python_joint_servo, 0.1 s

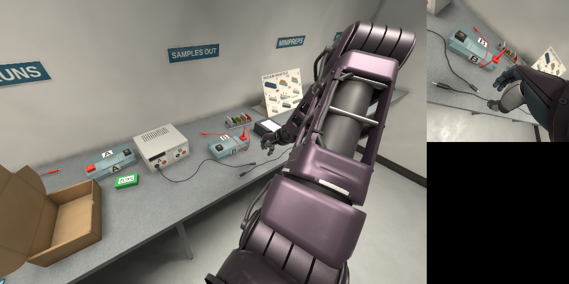R joints -7 127 -71 107 126 16 13, 236 -593 148, -3 -4 -100, 78 -62 0, 28, tips 12 19 104, 20 59 105, 5 59 105, -8 34 55, -18 32 50. Torso joints 733. Base. Head -50 40. Camera 104 -69 613, 49 -58 -65, -77 -64 0
arm.servo_j([-0.116, 2.225, -1.233, 1.868, 2.199, 0.286, 0.230])
arm.gripper.move(0.028)
arm.move_thumb(0.012, 0.019, 0.104)
arm.move_index(0.020, 0.059, 0.105)
arm.move_middle(0.005, 0.059, 0.105)
arm.move_ring(-0.008, 0.034, 0.055)
arm.move_little(-0.018, 0.032, 0.050)
torso.move(0.733)
base.move(0.000, 0.000, 0.000)
head.move(-0.876, 0.705)

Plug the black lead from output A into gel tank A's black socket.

arm.servo_j([-0.150, 2.199, -1.219, 1.854, 2.220, 0.311, 0.216])
arm.gripper.move(0.027)
arm.move_thumb(0.012, 0.020, 0.104)
arm.move_index(0.021, 0.060, 0.105)
arm.move_little(-0.017, 0.032, 0.050)
